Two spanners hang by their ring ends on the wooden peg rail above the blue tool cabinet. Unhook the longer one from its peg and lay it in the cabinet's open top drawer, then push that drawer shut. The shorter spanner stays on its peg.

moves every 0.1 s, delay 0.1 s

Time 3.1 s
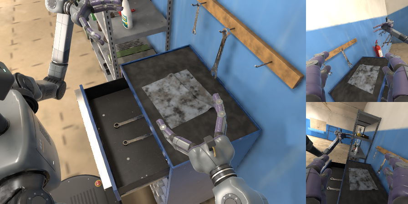C552 R526640347470507595591472531151t522413676i522587676m478587676r478413676e484719267 L453641467590507457458539418151t522588676i522412676m478412676r478588676e368730455

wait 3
Re497498499 Le499499496
R500501500e495497499 L500501500e499497493
Re494496499 Le499497491
Re493495499 Le498496491
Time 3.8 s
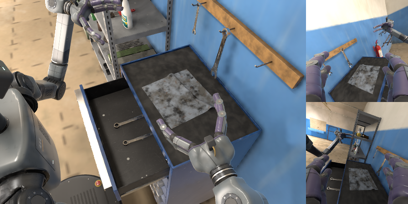C552 R526640347470507595591472531151t522413676i522587676m478587676r478413676e483718266 L454641467590507457458539418151t522588676i522412676m478412676r478588676e368730453

Re493494499 Le497494489
Re491493498 Le498493488
Re491492498 Le498493487
Re490491498 Le497492486
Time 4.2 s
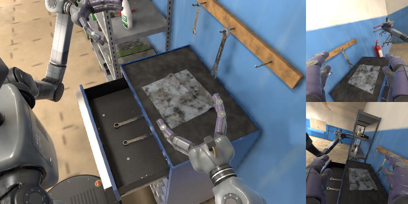C552 R526640347470507595591472531151t522413676i522587676m478587676r478413676e479716266 L454641467590507457458539418151t522588676i522412676m478412676r478588676e367728448

Re490490498 Le496490485
Re489489498 Le496489485
Re489489498 Le496489485
Re489489498 Le496489485
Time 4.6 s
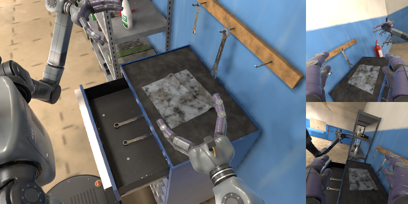C552 R526640347470507595591472531151t522413676i522587676m478587676r478413676e475712265 L453641467590507457458539418151t522588676i522412676m478412676r478588676e366723442

Re490488498 Le496488485
Re490488498 Le496487485
Re490488499 Le496487485
Re490487499 Le496487486
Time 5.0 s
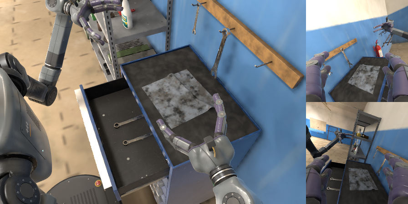C552 R526640347470507595591472531151t522413676i522587676m478587676r478413676e470706264 L453641467590507457458539418151t522588676i522412676m478412676r478588676e364718435

Re490487498 Le496486486
Re490487498 Le496486486
Re491487499 Le496486487
R500499500e493489499 L500499500e497488490
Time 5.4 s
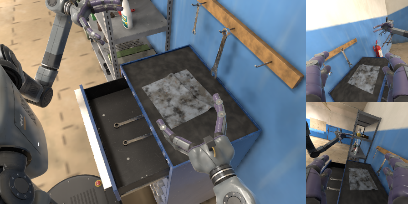C552 R526640347470507595591472531151t522413676i522587676m478587676r478413676e465701264 L453641467590507457458539418151t522588676i522412676m478412676r478588676e362712428

Re495491499 Le498490492
Re496493499 Le498492494
hold
Re498496500 Le499496498
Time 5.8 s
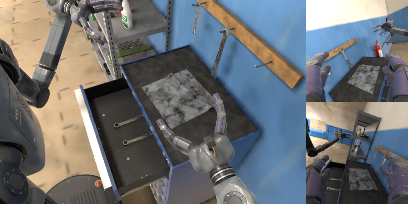C552 R526640347470507595591472531151t522413676i522587676m478587676r478413676e462697264 L453641467590507457458539418151t522588676i522412676m478412676r478588676e361708424

hold
hold
hold
hold
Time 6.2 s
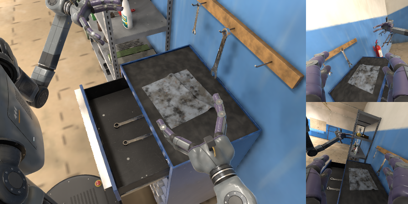C552 R526640347470507595591472531151t522413676i522587676m478587676r478413676e462696264 L453641467590507457458539418151t522588676i522412676m478412676r478588676e361707423

L508502499499498501500t500495500i500505500m500505500r500495500
L517507497498495502500t500488500i500512500m500512500r500488500
L528512495497492504500t500488500i500512500m500512500r500488500
L537515493496490505500t500491500i500511500m500511500r500489500
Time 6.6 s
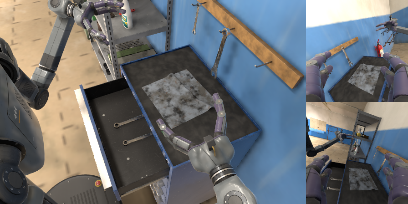C552 R526640347470507595591472531151t522413676i522587676m478587676r478413676e462696264 L459643466592508462461536415139t522579676i522421676m478421676r478579676e361707422

L544518492495488506500t500494500i500511500m500511500r500489500
L548520492495487506500t500495500i500511500m500511500r500489500e508505484
L549520493495486506500t500495500i500511500m500511500r500489500e511504485
L549519492494486507500t500493500i500511500m500511500r500489500e512503488
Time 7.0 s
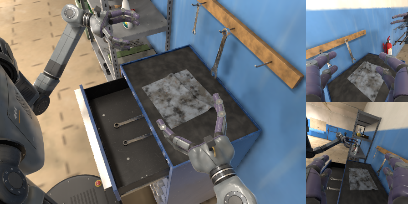C552 R526640347470507595591472531151t522413676i522587676m478587676r478413676e462696264 L479652463596515477474527407116t522570676i522435676m478435676r478565676e363709416

L549520492494486507500t500492500i500511500m500511500r500489500e514503491
L549520492495486506500t500492500i500512500m500512500r500488500e518503492
L550520491495486506500t500491500i500512500m500512500r500488500e523502492
L550519492495486507500t500491500i500512500m500512500r500488500e528500491
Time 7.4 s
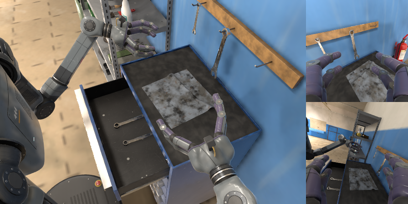C552 R526640347470507595591472531151t522413676i522587676m478587676r478413676e462696264 L501661460597523496492517402093t522561676i522448676m478448676r478552676e370711412

L550519492494486507500t500491500i500511500m500511500r500489500e533499489
L550518491494486507500t500491500i500505500m500505500r500495500e537497487
L550519491495486507500t500489500i500505500m500505500r500496500e540496485
L548518492495487506500t500488500e540493484
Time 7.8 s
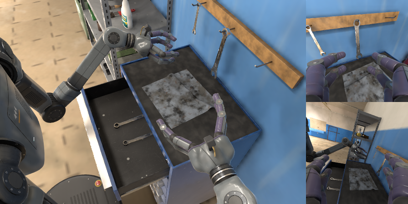C552 R526640347470507595591472531151t522413676i522587676m478587676r478413676e462696264 L523670457593534513510508401071t522549676i522459676m478459676r478541676e384710407

L536513494496490505500t500494499i500513498m500513498r500487498e531493487
L522506496498494503500t500498500i500501500m500501500r500499500e515495503
L515504497499496502500t500498500r500501500e498496534
L514504498499496502500t500498500e490491559
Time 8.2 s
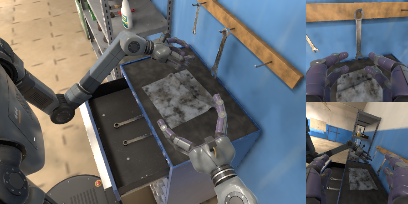C552 R527640347470507595591472531151t522413676i522587676m478587676r478413676e462696264 L538675455589540522523504403056t522541676i522465676m478465676r478535676e396708404

L514505499498496502500e489483568
L515506498498497502500e493476567
L517507497498497502500e499468566
L521508496497495503500e508458564
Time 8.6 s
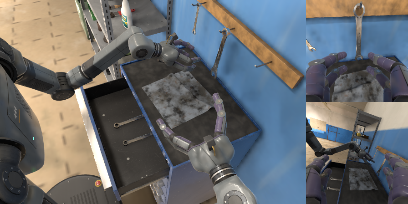C552 R526640348470507595591472531151t522413676i522587676m478587676r478413676e462696264 L544678453586543527529503404058t522539676i522462676m478462676r478538676e393701431

L523509497496494504500e517453555
L523510498497494504500e522456539
L521509498497495503500e522465523
L516505498498497502500e518476512
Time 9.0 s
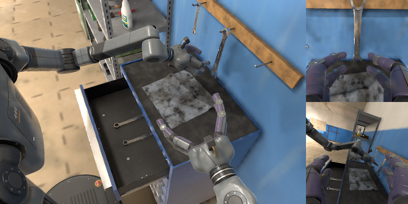C552 R526640347470507595591472531151t522413676i522587676m478587676r478413676e462696264 L554682452581548534538501407058t522539676i522462676m478462676r478538676e400683453

L508502499499499501500e510488506
hold
L499499500
hold
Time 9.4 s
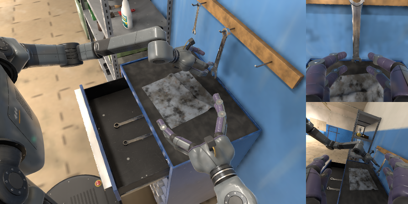C552 R526640347470507595591472531151t522413676i522587676m478587676r478413676e462696264 L557684452580550535540500408058t522539676i522462676m478462676r478538676e404676456

hold
hold
L500500499
L500500499
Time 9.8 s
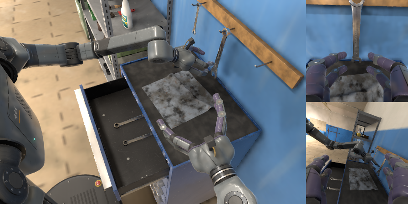C552 R526640347470507595591472531151t522413676i522587676m478587676r478413676e462696264 L557683452580550534540500408058t522539676i522462676m478462676r478538676e404676456

hold
hold
L508501504t500499500i500502500m500502500r500498500
L518504509t500490500i500505500m500505500r500495500
L526506513i500505500m500505500
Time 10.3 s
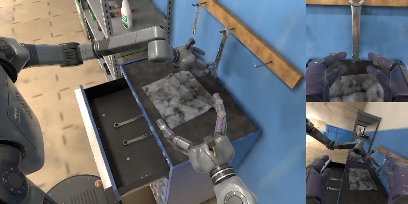C552 R526640347470507595591472531151t522413676i522587676m478587676r478413676e462696264 L559684453580550534540500408057t522538676i522462676m478462676r478538676e406676456

L529507515t500495500i500505500m500505500r500495500
L526506514500500500500t500498500i500505500m500505500r500495500e519488496
L519504510i500505500m500505500r500495500e514485501
L509501506t500494498i500508498m500508498r500493498e507490502
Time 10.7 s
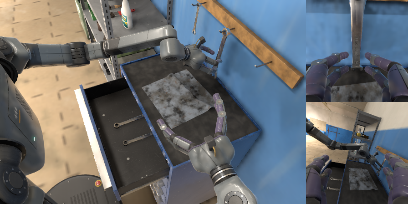C552 R527640347470507595591472531151t522413676i522587676m478587676r478413676e462696264 L571687458579550534540500408043t522530676i522468676m478468676r478532676e414672453

Lt500499500i500502500m500502500r500498500
hold
hold
hold
